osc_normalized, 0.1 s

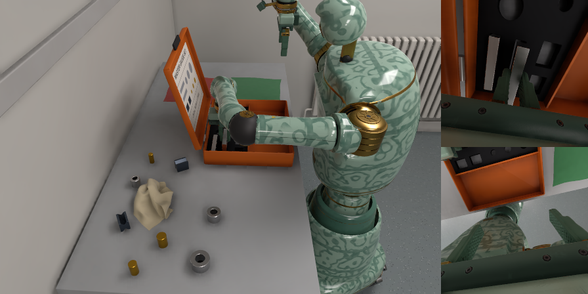R 294 -188 367, 0 0 -100, 0 -100 0, 110. L 495 -23 72, -1 1 -100, -100 0 1, 16. Base. Camera 413 1018 861, 8 -78 -62, -100 -8 -2

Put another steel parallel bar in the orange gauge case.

[0.000, 0.000, 0.000, 0.000, 0.000, 0.000, -1.00, 0.001, 0.003, -0.014, 0.000, 0.000, 0.000, 1.00, 0.000, 0.000, 0.000]
